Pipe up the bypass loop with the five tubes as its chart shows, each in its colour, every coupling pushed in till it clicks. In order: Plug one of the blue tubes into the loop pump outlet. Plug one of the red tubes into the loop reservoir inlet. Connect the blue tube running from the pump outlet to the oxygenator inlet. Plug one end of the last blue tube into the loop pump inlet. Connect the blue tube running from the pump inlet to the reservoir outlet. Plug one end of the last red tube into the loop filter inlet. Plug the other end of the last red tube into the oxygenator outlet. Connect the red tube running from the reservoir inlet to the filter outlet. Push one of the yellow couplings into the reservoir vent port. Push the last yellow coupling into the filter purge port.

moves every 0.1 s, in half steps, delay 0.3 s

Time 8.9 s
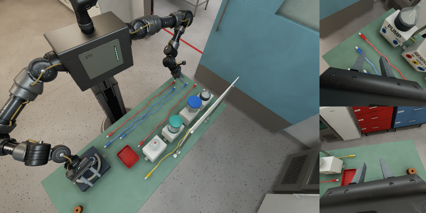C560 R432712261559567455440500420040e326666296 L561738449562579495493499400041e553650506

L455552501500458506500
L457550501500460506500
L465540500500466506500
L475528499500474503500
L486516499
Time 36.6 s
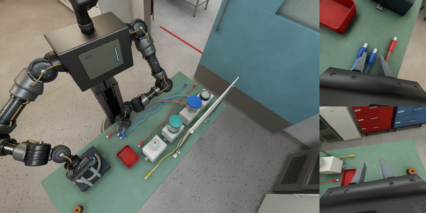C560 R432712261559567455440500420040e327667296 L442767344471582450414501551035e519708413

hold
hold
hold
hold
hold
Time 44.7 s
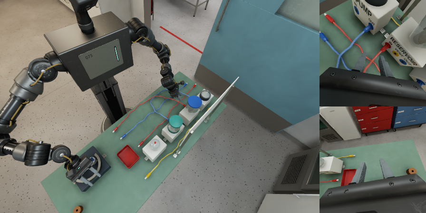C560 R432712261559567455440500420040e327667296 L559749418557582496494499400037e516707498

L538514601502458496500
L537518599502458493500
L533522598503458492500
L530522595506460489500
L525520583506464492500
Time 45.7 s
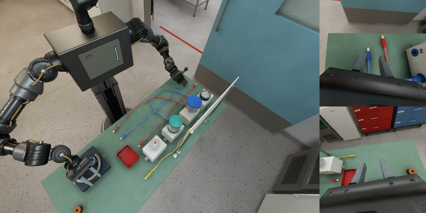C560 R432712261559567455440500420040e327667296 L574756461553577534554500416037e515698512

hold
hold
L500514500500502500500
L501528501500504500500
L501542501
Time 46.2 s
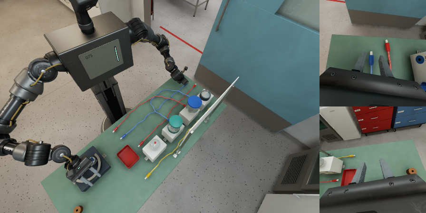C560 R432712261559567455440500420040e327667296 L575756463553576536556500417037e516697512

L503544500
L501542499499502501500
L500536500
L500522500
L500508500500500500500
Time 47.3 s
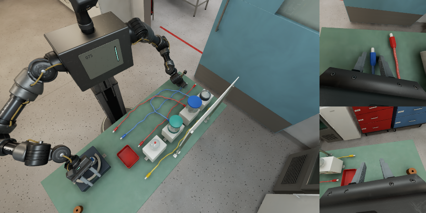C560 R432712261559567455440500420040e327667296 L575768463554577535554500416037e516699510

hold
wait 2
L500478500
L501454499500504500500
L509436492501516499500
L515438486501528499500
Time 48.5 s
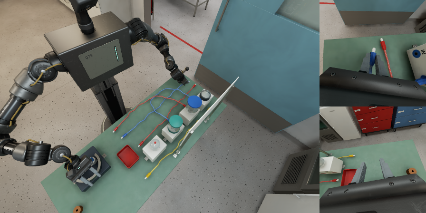C560 R432712261559567455440500420040e327667296 L578755460560577525538500407016e512696515

L522492480500542497500e452524495
L519498480500544500500e473512500
L516502479500544500500e493496510
L515500481500544500500
L515502481499542501500
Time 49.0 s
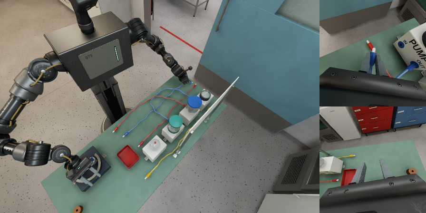C560 R432712261559567455440500420040e327667296 L583752455565576503504501400016e500703515

L514504479499542501500
L515504481499544501500
L512506481500544500500
L514504482500544500500
L511506485501544501500
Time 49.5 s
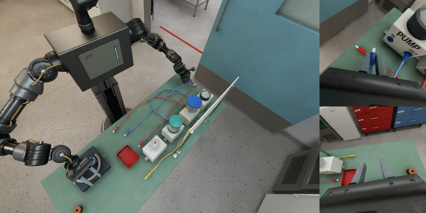C560 R432712261559567455440500420040e327667296 L586753450562576480469500405016e505696519

L511508485500542503500
L516518479501538504500
L525526471501530501500
L533528467501518501500
L533524467e527522462
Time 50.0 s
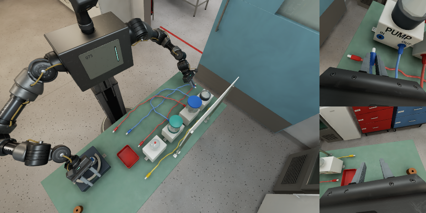C560 R432712261559567455440500420040e327667296 L589755446551576460438500421016e514688521

L524514478
L509506489
hold
hold
hold
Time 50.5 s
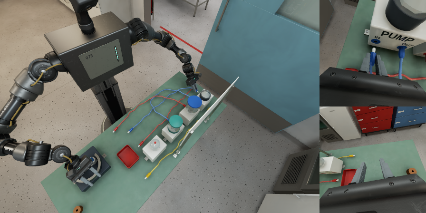C560 R432712261559567455440500420040e327667296 L595760440545577455430500428016e521691515

R500500500
hold
L503500497
L509498492499502499500
L515498486
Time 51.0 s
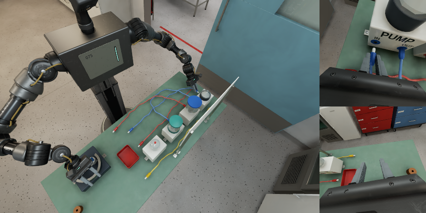C560 R432712261559567455440500420040e327667296 L596760439546577456430500428016e521691514

L516498485
L515500486
L513500488
L518500481
L528498471496500501500
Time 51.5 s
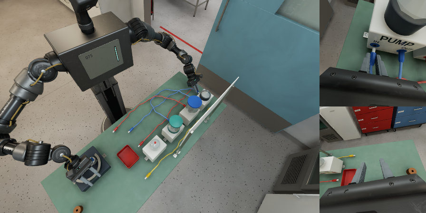C560 R432712261559567455440500420040e326667296 L598760437546577455430500429016e523692512

L534498469488500508500
L535498468480500513500
L534500469484500506500
R506504495 L534500469498500486500
R505506493501502501500
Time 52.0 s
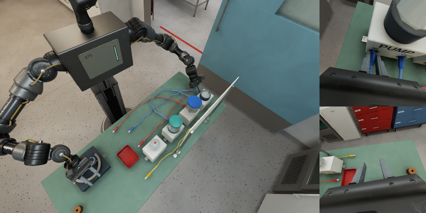C560 R431712262560566455440500420040e327667295 L601760434542577452430495429016e528692507

L528500474494498500500
L522498480488500508500
L513498488496500498500
L507500493506500486500e478512509
L501498499509500483500e478512509
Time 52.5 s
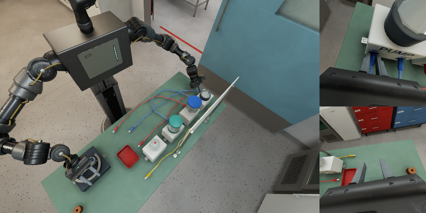C560 R431712262559566455439500421040e327666295 L602760433542577452429494429016e528693507

R504502496 L500498500508500488500
R504500499500498500500 L500498500502500493500
hold
R503500500 L500498500
R503500500
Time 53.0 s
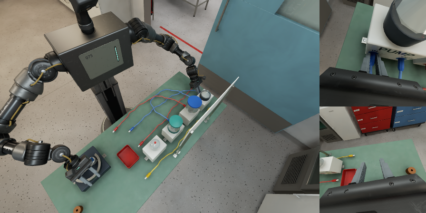C560 R431712261559567454439500421040e326667296 L602760433545577455430500429016e526693508

L499498501
hold
L500498503499500499516
L501498501
L503498500
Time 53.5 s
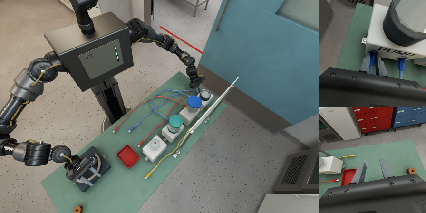C560 R432712261559567455439500421040e327667296 L602760433545577455429500429016e526693508

R497500500
L499498499
L493480501
L483458505500502500504
L459438500500506500500
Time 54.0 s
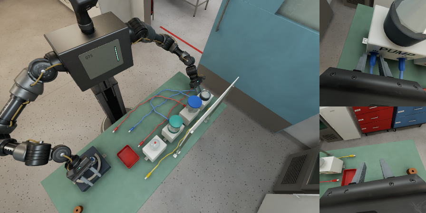C560 R432712262559567455440500420040e327667295 L602760434546577455430500429032e526693508

L433434489500512500500
L407452463499520499500
L393476443497526497500e471508516
L387494430497528497500
L387498427496528498500
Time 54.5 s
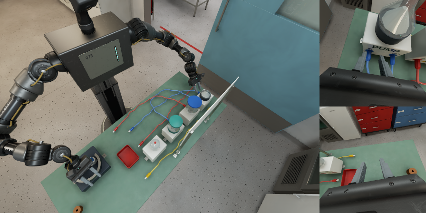C560 R432712261559567455440500420040e327667296 L593749433544576453426500432036e524686516

L389496426496528498500
L389498426497528500500
L390496422499528499500
L393496419500528500500
L396496416501528501500e506540451
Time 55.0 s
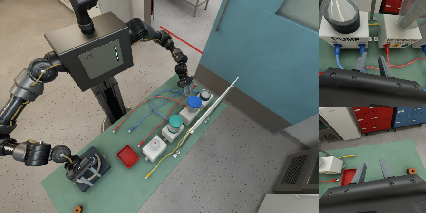C560 R432712261559567455439500420040e327667296 L567747417534574442413501450036e519692515

L397496415503530503500e515542440
L400496415504530502500
L399496414504530502500
L399498416504530502500
L396500419504530502500
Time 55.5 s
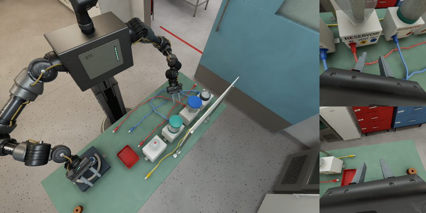C560 R432712261559567455439500420040e327667296 L542746397520575437404501471036e521702503

L393504422504530502500
L390506425504532502500
L387512430501532501500e480544404
L385514434501532501500e466544412
L381520441501530501500e451544423
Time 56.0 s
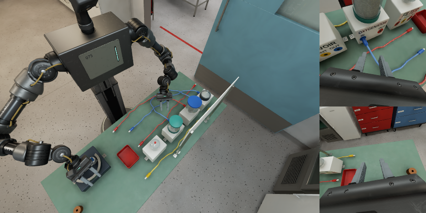C560 R432712261559567455439500420040e327667296 L521746380506577436400501492036e524709485

L382520445500530500500e446538430
L379526451499532501500e437538441
L380526452499532501500e433534448
L379528454499530501500e430530450
L384528457499528501500e433524453
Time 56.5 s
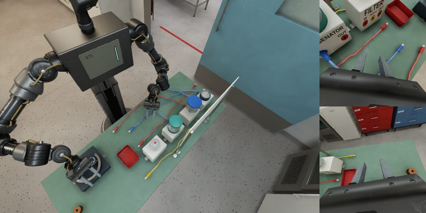C560 R432712261559567455439500420040e327667296 L491750364488578438402501520036e513721463

L404522466499524501500
L428516474499520501500
L460508486
L483504494
hold
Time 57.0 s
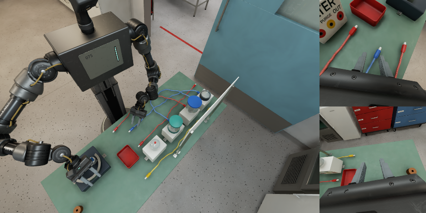C560 R432712261559567455439500420040e327667296 L465756354474577442409500541036e499726452

hold
hold
L500514497500506500500
L499528493500510500500
L500540492500510500500
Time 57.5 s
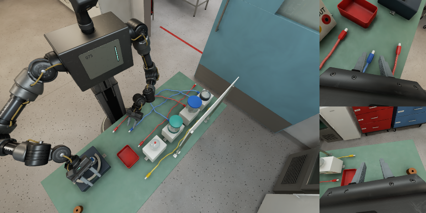C560 R432712261559567455440500420040e327667296 L462757352472577442410500544036e498726451

L499542493500508500500
L499540496
L500534497e487504509
L500522500
hold
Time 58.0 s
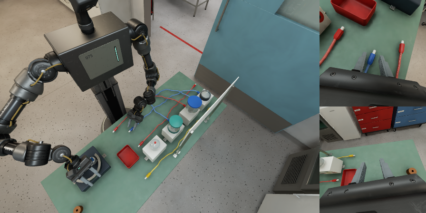C560 R432712261559567455440500420040e327667296 L461764351468577444413500550036e499726451

hold
L500500500500500500464
hold
hold
hold
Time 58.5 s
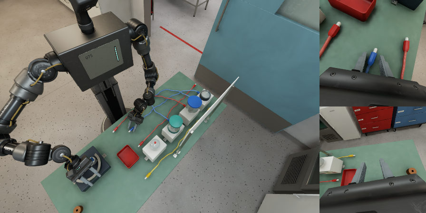C560 R432712261559567455440500420040e327667296 L461768351468577444413500550036e497727452

hold
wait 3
L503476500
L507452502500496500500
L529432511497486500500
L551432523497474500500
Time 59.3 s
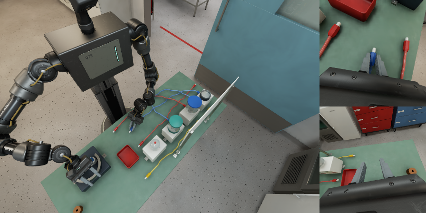C560 R432712261559567455440500420040e327667296 L461768351468577444414500550016e497727452

L574440533496464501500e519494548
L585450536497458503500e512494557
L592464538497456503500e507494564
L596470537497456500500
L596478537499456499500
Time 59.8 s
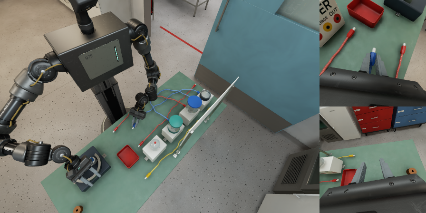C560 R432712261559567455440500420040e327667296 L471754355478575438406501535016e502725458

L600484535500456500500
L605492534503456500500
L606498533503456500500e506492536
L608504534504456499500e499494534
L604510540506456500500e493494534
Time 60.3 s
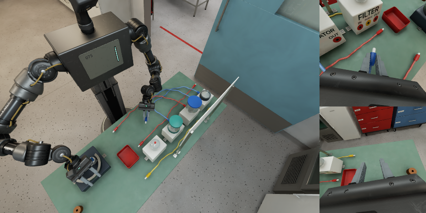C560 R432712261559567455440500420040e327667296 L494748363500575433400500500016e504723471

L601512545506456500500e487492539
L595512554503456500500e475494544
L588514563500456500500e461496552
L583516573500456500500e451496556
L579518580499456499500e444494554
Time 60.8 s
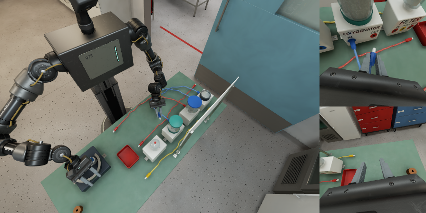C560 R432712261559567455440500420040e327667296 L516749371520577439405500468016e504721478

L573518580500458497500e443496544
L569526564500462497500
L568532541500470497500
L558534510499482499500
L544528486
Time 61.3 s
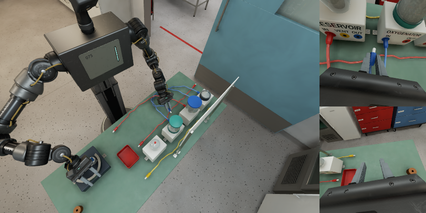C560 R432712261559567455440500420040e327667296 L535753387539577450422499438016e494720490

R500500500 L526516481500498500500
hold
L500502497
hold
hold
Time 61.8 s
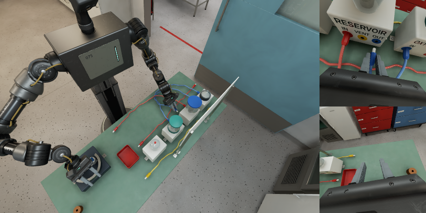C560 R432712261559567455439500420040e327667296 L547760390547576456431500427016e494721487

hold
L506498492
L512498484
L515498481e507508475
L515498484
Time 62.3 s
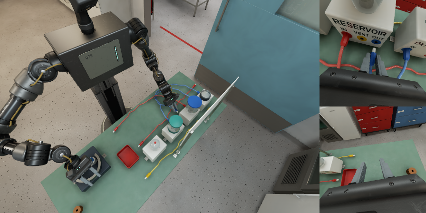C560 R432712261559567455440500420040e327667296 L547760390547576456431500427016e494721487

L515500486
L516498485
L525500477497500503500
L531500469491500505500
L535498468484500509500
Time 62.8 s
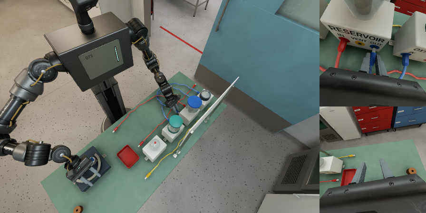C560 R432712261559567455440500420040e327667296 L550760386547577456431500427016e495723483

L534498469481500512500e497508464
L532498470490500498500e498506474
R505504493 L528498472502498485500e505500490
L527498473498498491500e517498495
L527498476488498508500e526496493
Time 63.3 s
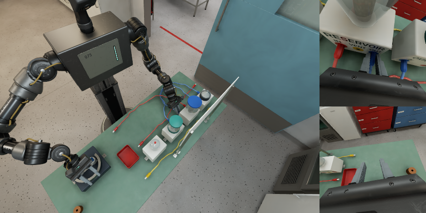C560 R431712262560566455440500420040e327667296 L553760383540577451431490428016e495724476

L518498484491498505500
L507498493503498492500
L500498497509498483500
R503504494 L496498501508500488500
R503502497 L496498501505500493500
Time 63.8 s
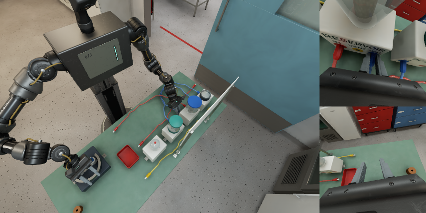C560 R431712262559567455440500420040e326666296 L554760383541577452431491428016e498724477

hold
R501500501 L496498501
R501500501
L497498503
R500500500
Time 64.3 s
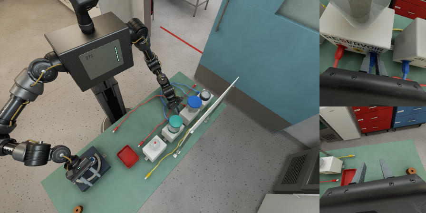C560 R431712261559567455439500421040e326667296 L554760383547577456432500427016e499723479

hold
L496498504
hold
L496498504
R496498501
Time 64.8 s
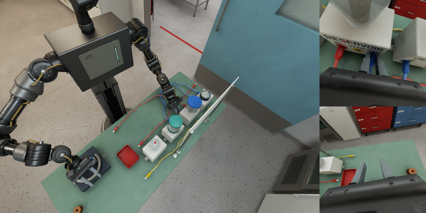C560 R432712261559567455439500420040e327667295 L554760383547577456431500427016e499723480

L496498504
hold
R504506510499502499507 L497498503500500500516
R515518525497506497500 L500498500
R529536547497512497500 L501498499
R547552566495518494500
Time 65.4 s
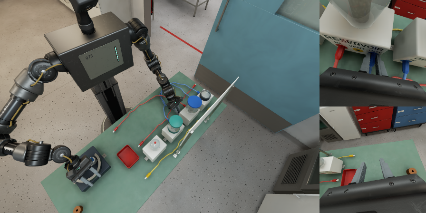C560 R432712261559567455439500420040e327667296 L554760383547577456431500427016e499723480

R555560575496522496500e551600526 L500494500
R552560574497522497500e553604541 L496480504
R547552569499522499500e554612559 L491466511e487502504
R544554568506526503500e566604554 L482452519e477504505
R541554568512530508500e587560512 L478440529501498501508
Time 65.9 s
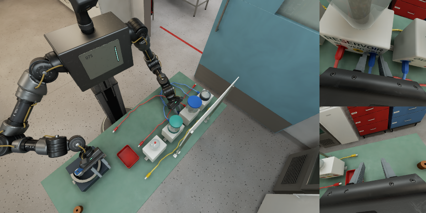C560 R442724275554563445429500429047e336685300 L554759383547577456432500427032e499723479

R541546563516532512500e600552511 L474452543504492504500
R540542556519532515500e600570541 L478480558508482509500
R541544560523534514500 L482506563508478509500e479496530
R541542563522536512500 L490510560505478506500e522478559
R549540569515540508500 L499508547503486503500e540472561
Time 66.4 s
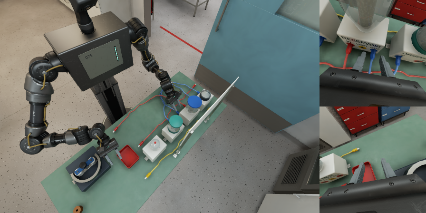C560 R452736290537572441415500447047e355704309 L549749391547579460435500424040e489725479

R561542572510542505500 Le520484531
R569544572503544500500
R569546572499542499500
R570544574494542500500
R569540575492542500500 L499500501
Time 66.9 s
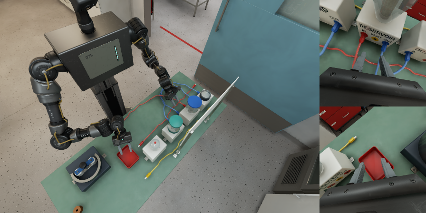C560 R462745305516580442404500474047e376711315 L548750400548581467443500418040e493721488

R564534569492538500500 L500500503
R549528556494530500500
R531518534497520500500
R512510516
R504504504
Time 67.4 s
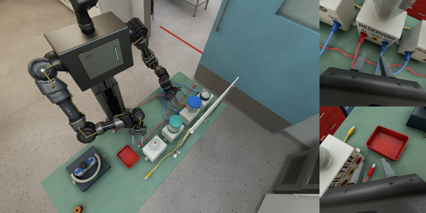C560 R479755322494576436400500509047e411710326 L548750400548581467443500418040e492721487

hold
hold
hold
hold
R499514499501504499500
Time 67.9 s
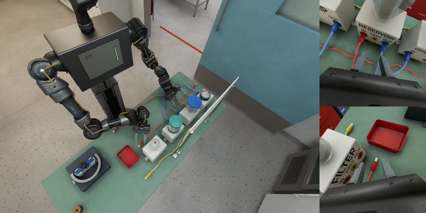C560 R481756324492576436401500513047e414710329 L547750400548581467443500418040e492722487

R499530496501506499500
R500544494501506501500
R502544496501504501500
R503542497
R502536496
